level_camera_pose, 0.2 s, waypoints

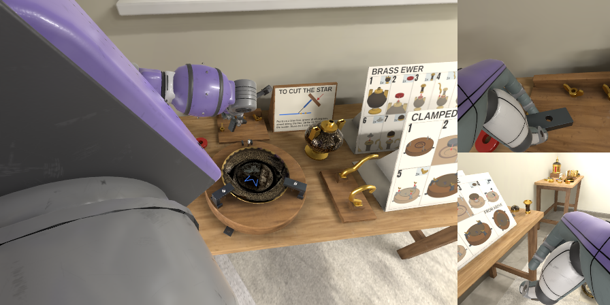R 465 393 -50, 0 79 61, 94 -21 26, 8, tips 15 30 124, 16 63 126, 6 43 74, -10 40 66. L 24 497 566, 19 97 14, 59 0 -81, 8, tips 16 -30 124, 15 -62 126, 6 -45 63, -10 -42 56. Base. Head 56 50. Camera 598, 0 77 64, 100 0 0
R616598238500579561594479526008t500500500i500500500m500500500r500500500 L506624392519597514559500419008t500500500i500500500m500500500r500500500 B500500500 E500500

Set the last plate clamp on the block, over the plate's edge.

R616598238501579561594479526009r500500499 L507623390524596512546500411000t505461480i508538479
